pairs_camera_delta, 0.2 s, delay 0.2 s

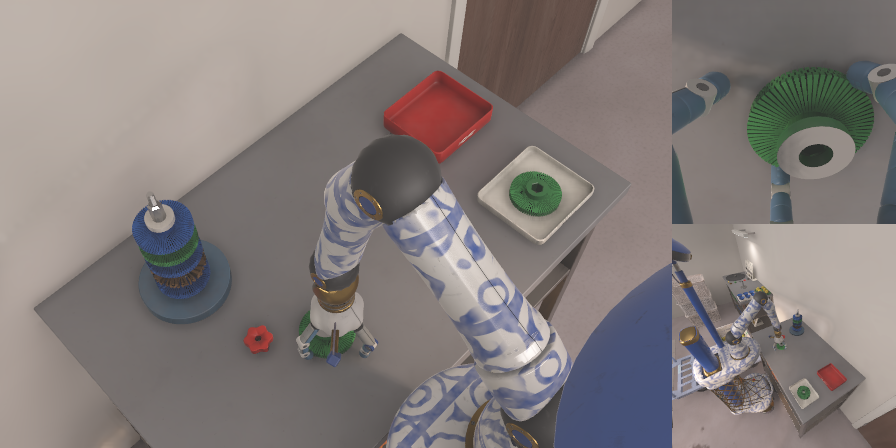R 4 196 1317, 3 54 84, -84 -45 31, 100, tips 0 -52 147, 54 27 147, -56 28 147. Base. Camera 1232, -3 -54 -84

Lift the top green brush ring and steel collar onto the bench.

position x=+0 y=+2 z=+3 rotation rx=-0.5 ry=+0.4 rz=-0.3 grip=-15 thumb thumb_x=+0 thumb_y=+0 thumb_z=+0 index index_x=-12 index_y=-3 index_z=+0 middle middle_x=+12 middle_y=-2 middle_z=+1 | base forward=+0 left=+0 turn_left=+0.0
